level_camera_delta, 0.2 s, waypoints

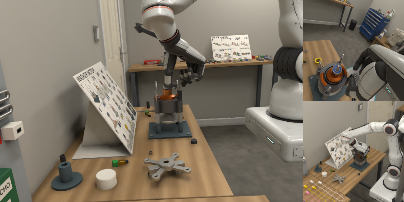R 90 188 831, -9 98 15, 80 -2 60, 13, tips 24 42 155, 25 91 156, 9 62 105, -14 57 94, -31 55 85. Base. Camera 1165, -2 27 96, 100 6 0

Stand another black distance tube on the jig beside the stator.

R497473514500500500499t500500500i500499500m499500500r501500499l500500500 B500500500
